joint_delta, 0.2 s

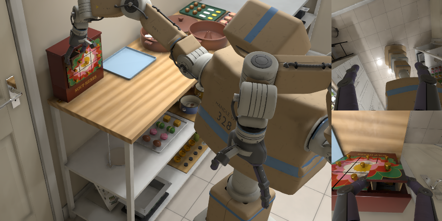R joints -6 118 -47 56 -41 39 57, 164 -843 224, 8 -28 -96, 96 27 0, 62, tips 0 -40 146, 0 39 147. L joints 162 -2 -146 76 -70 81 -127, 365 187 458, 0 0 -100, 0 -100 0, 126, tips 0 75 146, 0 -74 147. Torso joints 587. Base. Camera 927 516 1158, -55 -56 -62, -74 68 4

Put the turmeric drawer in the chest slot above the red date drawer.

R463490516462512521500486t500518496i500473494 L500500499500500500500500 B500500500
